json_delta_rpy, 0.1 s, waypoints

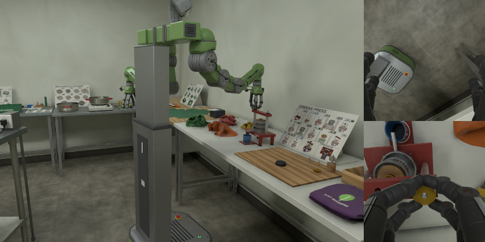R 660 -46 230, -1 -1 -100, 31 95 -1, 0, tips 19 -6 146, 18 5 145, -18 12 146, -18 -10 146. L 4 618 201, 0 0 -100, 81 59 0, 126, tips 18 74 147, 18 -74 147, -18 -74 147, -18 74 147. Base. Camera -751 -1316 530, 52 82 -22, 85 -53 1

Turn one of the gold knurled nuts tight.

{"right": {"position": {"x": 2.7, "y": 0.1, "z": -1.8}, "rotation": {"roll": -0.1, "pitch": 0.0, "yaw": -11.0}, "thumb": {"thumb_x": -0.6, "thumb_y": 13.5, "thumb_z": -7.0}, "index": {"index_x": 0.0, "index_y": -19.1, "index_z": -11.1}, "middle": {"middle_x": 0.0, "middle_y": -21.8, "middle_z": -10.0}, "ring": {"ring_x": 0.0, "ring_y": 22.4, "ring_z": -11.3}}, "left": {"position": {"x": 1.1, "y": -0.4, "z": 0.2}, "rotation": {"roll": 0.0, "pitch": 0.2, "yaw": -0.1}}, "base": {"forward": 0.0, "left": 0.2, "turn_left": 0.0}}
